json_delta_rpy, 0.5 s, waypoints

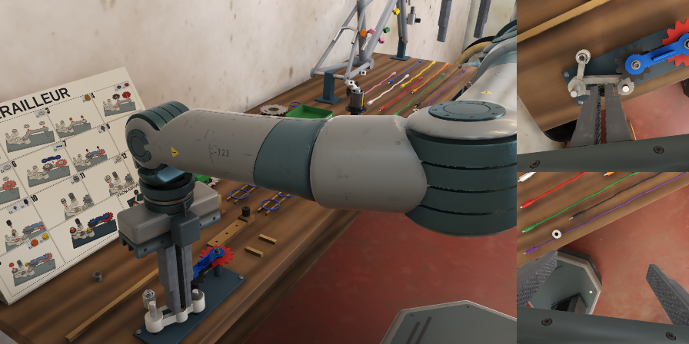R 327 -500 1009, 0 0 -100, -56 -83 0, 128. L 400 689 832, 0 0 -100, -24 -97 0, 7. Base. Camera 3 1075 1323, 49 -74 -46, -83 -56 0

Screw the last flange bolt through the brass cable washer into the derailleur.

{"right": {"position": {"x": -0.2, "y": -0.6, "z": -0.4}}, "left": {"position": {"x": -0.6, "y": -0.7, "z": 0.5}, "rotation": {"roll": 0.1, "pitch": 0.2, "yaw": -72.8}, "grip": 0.00}, "base": {"forward": -0.1, "left": -0.2, "turn_left": 0.0}}
